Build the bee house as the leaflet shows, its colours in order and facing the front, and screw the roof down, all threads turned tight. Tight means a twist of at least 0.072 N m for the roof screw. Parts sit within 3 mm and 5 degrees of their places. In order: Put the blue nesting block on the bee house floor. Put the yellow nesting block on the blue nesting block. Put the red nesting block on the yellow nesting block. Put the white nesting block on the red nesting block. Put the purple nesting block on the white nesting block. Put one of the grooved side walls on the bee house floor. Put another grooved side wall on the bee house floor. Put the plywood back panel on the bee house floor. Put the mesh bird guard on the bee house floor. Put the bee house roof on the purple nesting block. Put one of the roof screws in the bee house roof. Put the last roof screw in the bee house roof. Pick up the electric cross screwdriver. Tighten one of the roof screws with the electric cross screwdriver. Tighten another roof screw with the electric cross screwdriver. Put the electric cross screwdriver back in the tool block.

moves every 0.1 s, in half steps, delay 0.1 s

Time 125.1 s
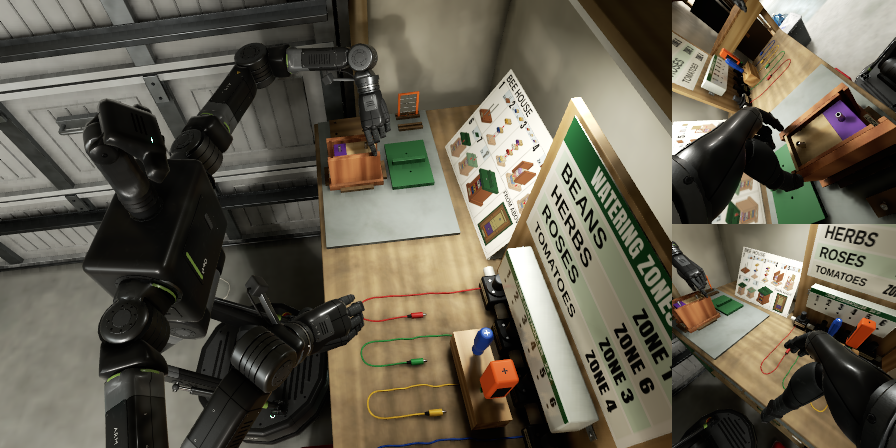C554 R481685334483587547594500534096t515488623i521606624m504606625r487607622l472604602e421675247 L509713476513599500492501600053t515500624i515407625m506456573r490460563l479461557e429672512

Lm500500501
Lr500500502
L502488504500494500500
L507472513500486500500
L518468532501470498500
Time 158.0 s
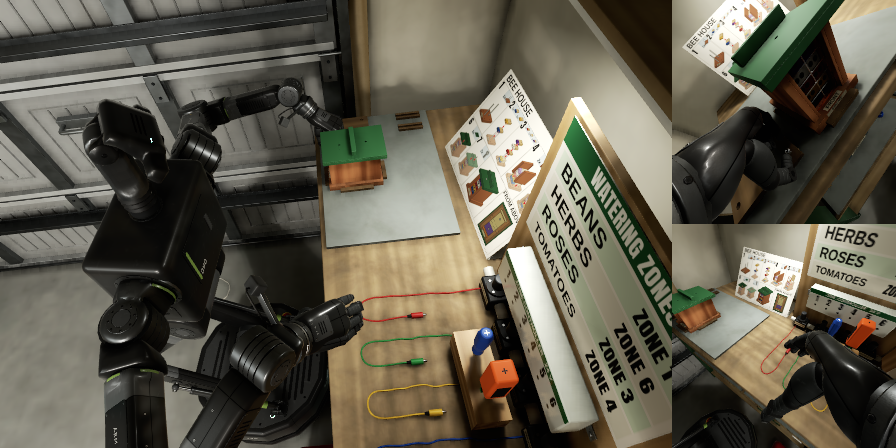C554 R481685334483587547594500534096t515488623i521606624m504606625r487607622l472604602e421676247 L478742500511599496407512534011t517472607i517435608m506457574r490459566l479461560e375710507

Lt500498499i500503499m500500499r500500499l500500499
L503502500t500501501i500497501m500500501r500500501l500500501
L503510500i500498500
L503514500
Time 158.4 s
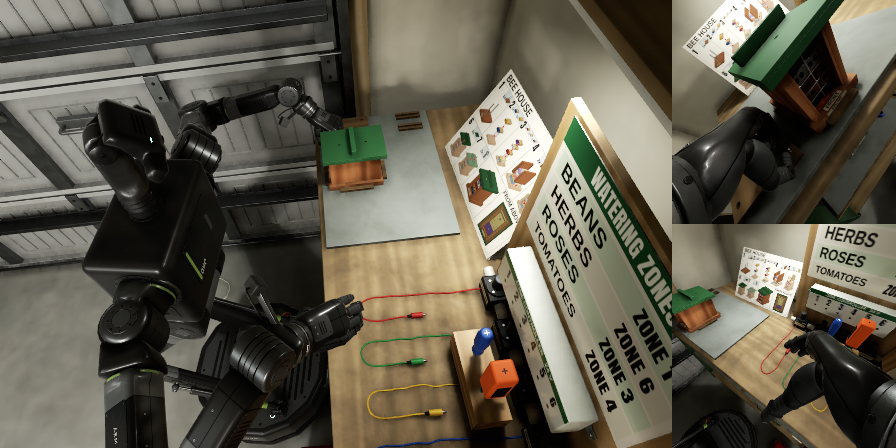C554 R481685334483587547594500534096t515488623i521606624m504606625r487607622l472604602e421676247 L478742500511599496407512534008t517470606i518437607m506457573r490460566l479461559e375710507

L501516498
L501512498
hold
hold
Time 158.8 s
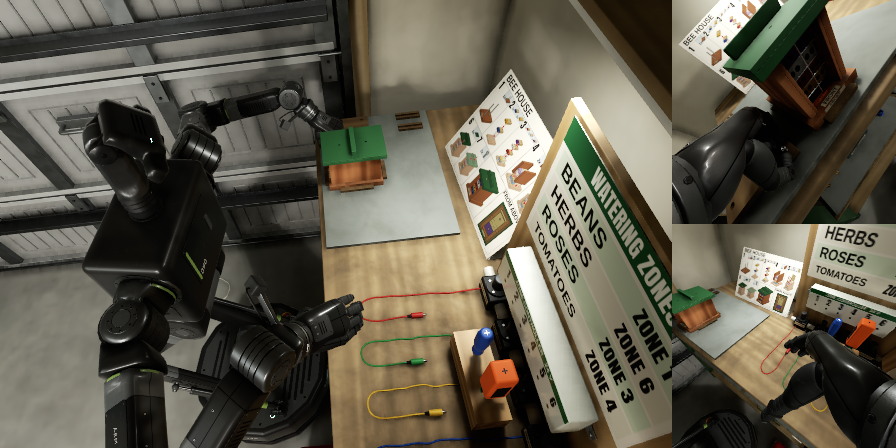C554 R481685334483587547594500534096t515488623i521606624m504606625r487607622l472604602e421676247 L478745500511599496407512534010t517471606i518435608m506457574r490460566l479461560e375710507

Lt500497500i500503500
Lt500495500i500505500
hold
Li500505500
Li500505500
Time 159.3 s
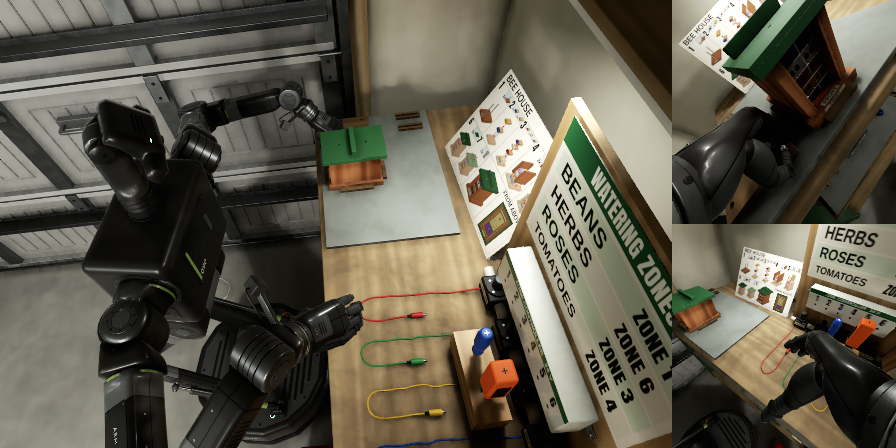C554 R481685334483587547594500534096t515488623i521606624m504606625r487607622l472604602e421676247 L478745500511599496407512534005t517467606i518439608m506457574r490460566l479461560e375710507

Lt500499500i501505500
Lt500498500i501505500
Lt500497500i501505500
Lt500501500i500501500
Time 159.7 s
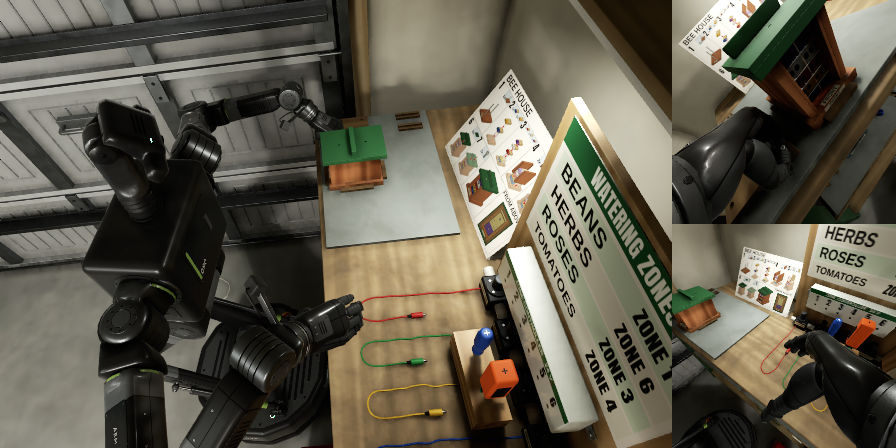C554 R481685334483587547594500534096t515488623i521606624m504606625r487607622l472604602e421676247 L478745500511599496407512534000t517466606i519444608m506457574r490460566l479461560e375710507

Lt500500499i500501499m500500499r500500499l500500499
Lm500500498r500500498l500500498
Lt500498500i500502499m500500497r500500497
Ll500500498
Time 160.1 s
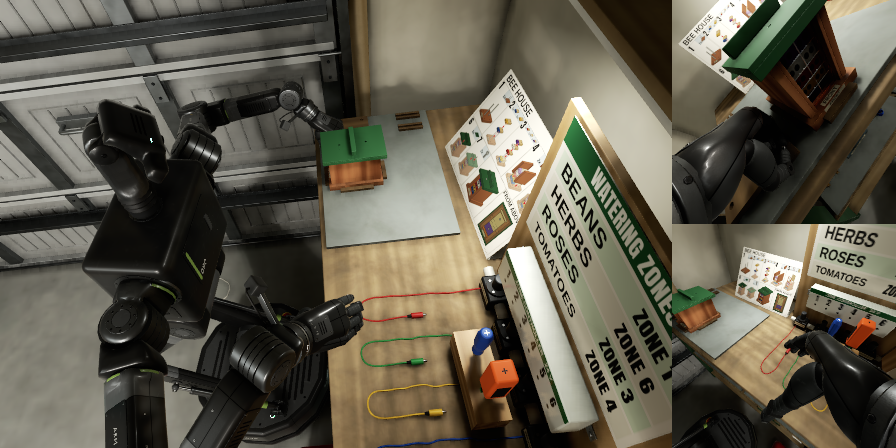C554 R481685334483587547594500534096t515488623i521606624m504606625r487607622l472604602e421676247 L478745500511599496407512534000t517466606i519445608m506457573r490460566l479461559e375710507

hold
hold
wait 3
L503502500
hold
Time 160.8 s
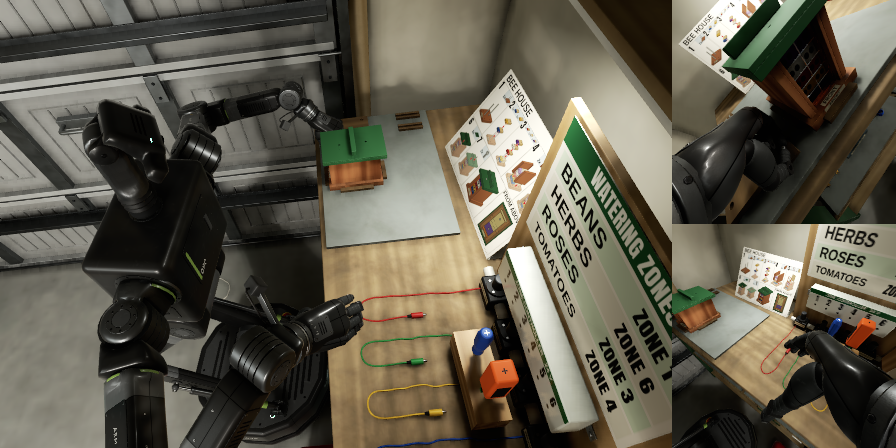C554 R481685334483587547594500534096t515488623i521606624m504606625r487607622l472604602e421676247 L478745500511599496407512534000t517465606i519445608m506457571r490460563l478461557e375710507

hold
L503486500
L502468501e503498502
L501442508e508492506
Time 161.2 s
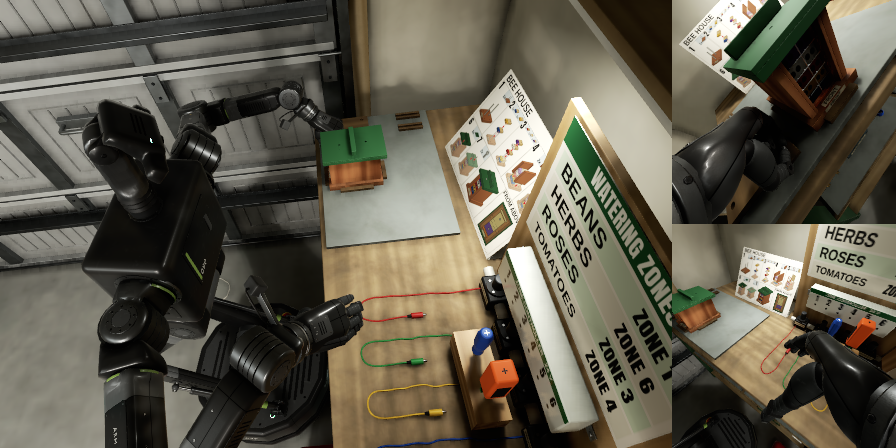C554 R481685334483587547594500534096t515488623i521606624m504606625r487607622l472604602e421676247 L478744500511599496407512534000t517465607i519445608m506457571r490460563l478461557e375710507

L500422516500502500500e514486511
L502400517500508500500e526476518
L503386512500514500500e536470523
L503378505500520500500e546462526
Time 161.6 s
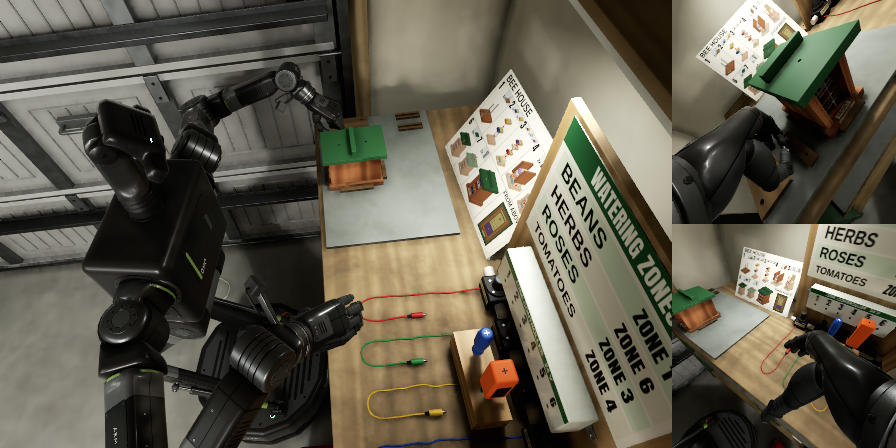C554 R481685334483587547594500534096t515488623i521606624m504606625r487607622l472604602e421676247 L478728503512599495408513537000t517466607i519445608m506457571r490460563l478461557e378708509

L508382496502524501500e552456528
L520408480502532501500
L537438466500538500500
L549470454499542502500
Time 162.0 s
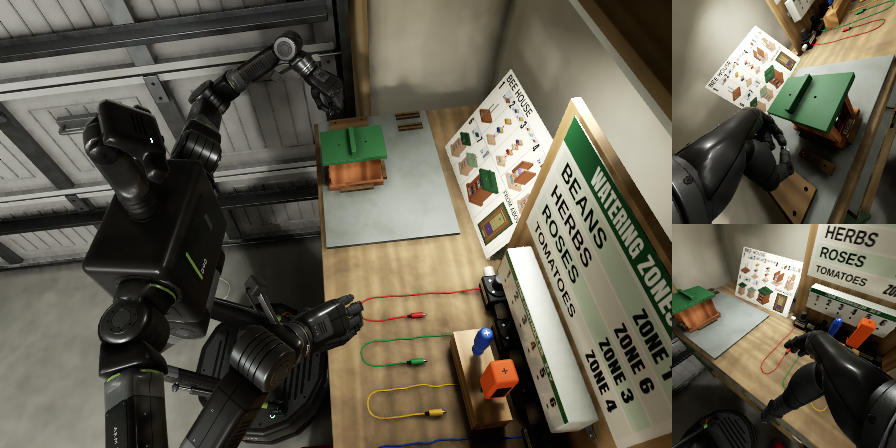C554 R481685334483587547594500534096t515488623i521606624m504606625r487607622l472604602e421676247 L480707501511599494416512553000t517466607i519445608m506457571r490460563l478461557e387699514

L555492449500542500500
L556504445500542500500
L556506445500542500500
L557504443500542500500
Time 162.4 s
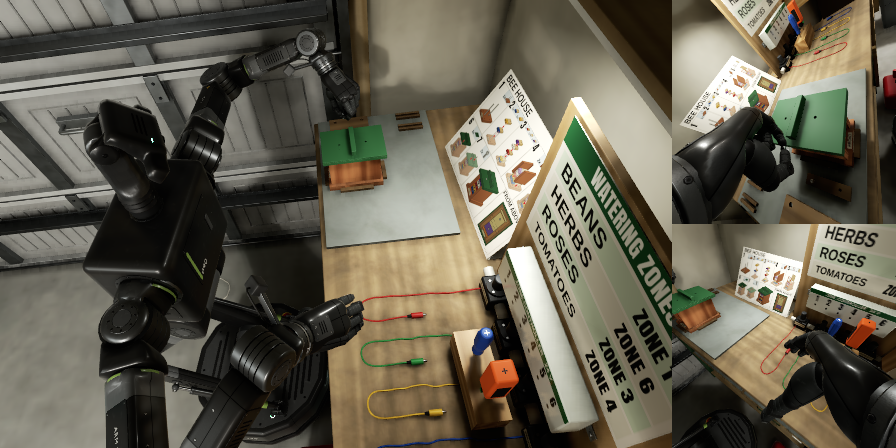C554 R481685335483587547594500534096t515488623i521606624m504606625r487607622l472604602e421676247 L490706492508599491435512575000t517466607i519445608m506457571r490460563l478461557e399687517

L559504444500542500500
L555508446500540500500
L549512447498536499500
L534520453498524499500
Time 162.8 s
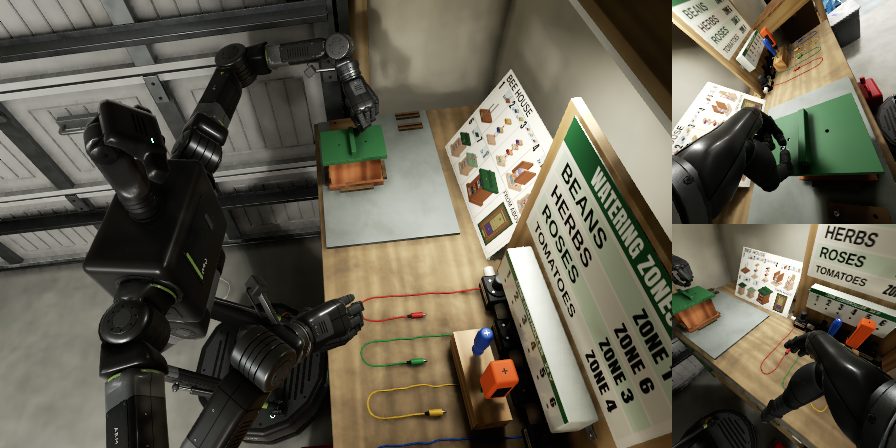C554 R481685334483587547594500534096t515488623i521606624m504606625r487607622l472604602e421676247 L501707481505599489459512590000t517466607i519445608m506457571r490460563l478461557e415673517

L517526465
L502520481501502498500
L499508492
hold
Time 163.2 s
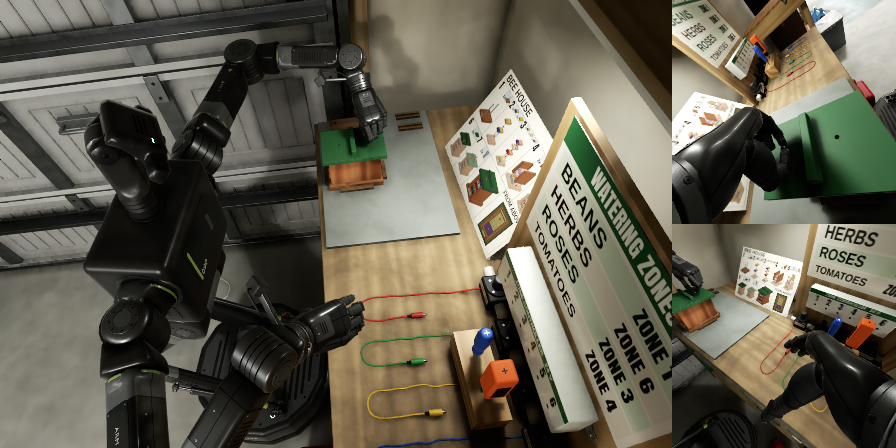C554 R481685334483587547594500534096t515488623i521606624m504606625r487607622l472604602e421676247 L505712475504599489466512593000t517466607i519445608m506457571r490460563l478461557e422670515

hold
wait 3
L497496500
hold
hold
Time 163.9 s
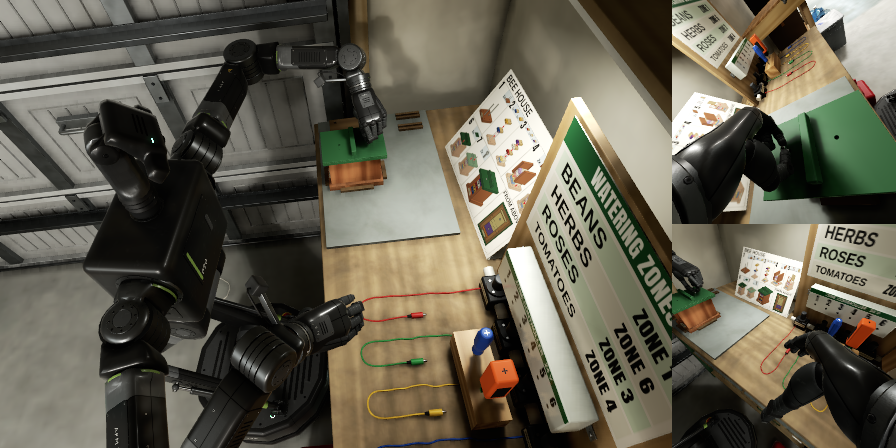C554 R481685334483587547594500534096t515488623i521606624m504606625r487607622l472604602e421676247 L505712475505599489466512593000t517466607i519445608m506457571r490460563l478461557e422670515

hold
L497500498
hold
hold
hold
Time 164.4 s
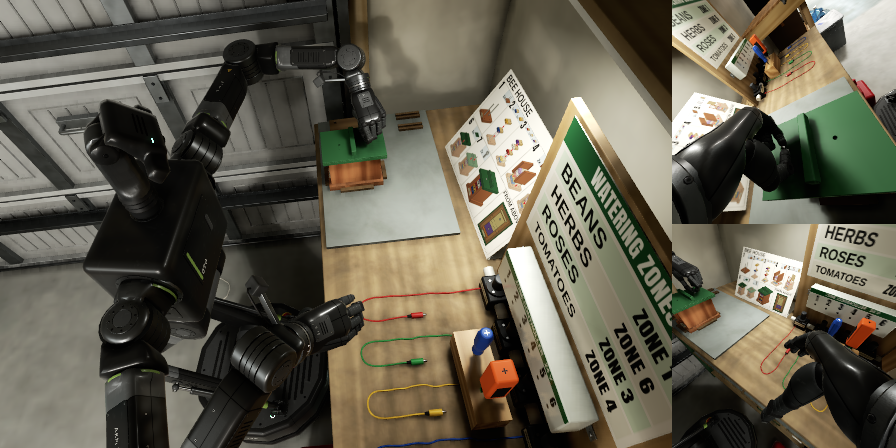C554 R481685334483587547594500534096t515488623i521606624m504606625r487607622l472604602e421676247 L504712475505599489466512593000t517466607i519445608m506457571r490460563l478461557e421670515

L500502500
L501504498
L501504498
L500502497
L498502499
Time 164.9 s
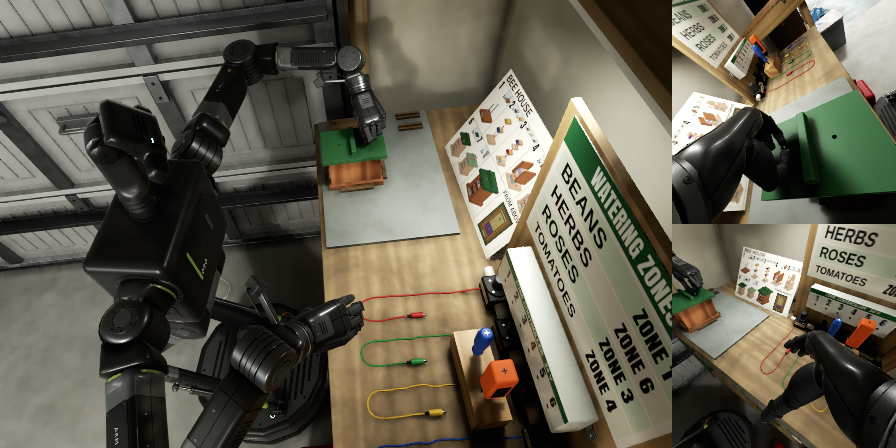C554 R481685334483587547594500534096t515488623i521606624m504606625r487607622l472604602e421676247 L504712475504599489466512593000t517466607i519445608m506457571r490460563l478461557e421670515

hold
L500498500
hold
hold
L498500499
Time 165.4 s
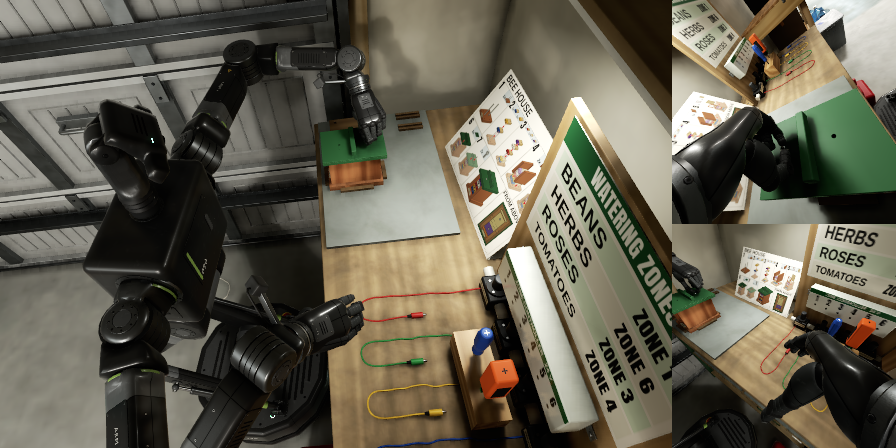C554 R481685334483587547594500534096t515488623i521606624m504606625r487607622l472604602e421676247 L504713475505599489466512593000t517466607i519445608m506457571r490460563l478461557e421670515

L498502499
L498504499t500499500i500501500
Lt499500500i500501500
Lt500501500i500499500
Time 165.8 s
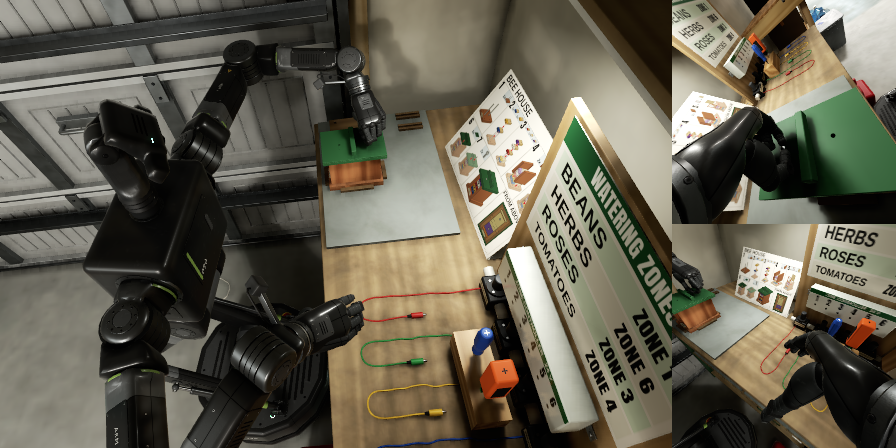C554 R481685334483587547594500534096t515488623i521606624m504606625r487607622l472604602e421676247 L504714475505599489466512593000t517466607i519445608m506457571r490460563l478461557e421670515

Lt500502500i500498500
Lt501503500i500497500
Lt500503500i499497500
Lt500503500i499494500m500500501r500500501l500500501
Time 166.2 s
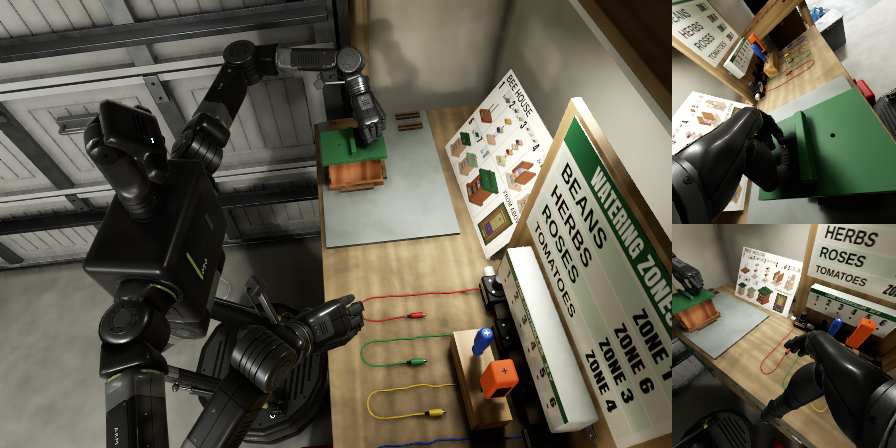C554 R481685334483587547594500534096t515488623i521606624m504606625r487607622l472604602e421676247 L504714475505599489466512593003t517468607i519443609m506457571r490460563l478461557e421670515

Lt500501500m500500502r500500502
Lt501499500l500500502
Li500499499m500500502
Lr500500501
hold
